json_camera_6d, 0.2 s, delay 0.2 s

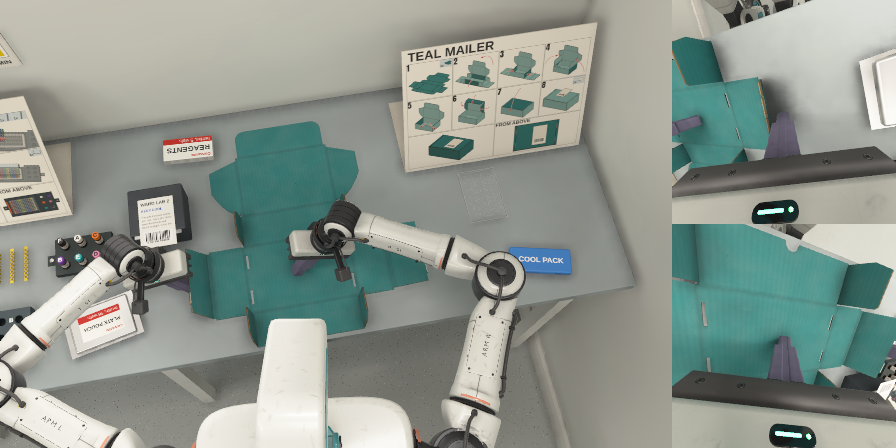R -83 99 1483, -37 40 84, -91 1 -41, 0. L -311 137 1469, 30 31 90, -94 27 22, 0. Base. Camera 1427, 0 -38 -93
{"right": {"position": [-0.083, 0.099, 1.483], "rotation": [0.172, 0.915, -0.366, -0.913, 0.009, -0.407], "gripper": 0.000}, "left": {"position": [-0.311, 0.137, 1.469], "rotation": [0.177, 0.912, -0.370, -0.938, 0.270, 0.216], "gripper": 0.000}, "base": [0.000, 0.000, 0.000]}

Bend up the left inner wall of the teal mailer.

{"right": {"position": [-0.083, 0.103, 1.491], "rotation": [0.174, 0.913, -0.370, -0.914, 0.009, -0.406], "gripper": 0.000}, "left": {"position": [-0.274, 0.115, 1.435], "rotation": [0.177, 0.912, -0.369, -0.901, 0.301, 0.312], "gripper": 0.000}, "base": [0.000, 0.000, 0.000]}
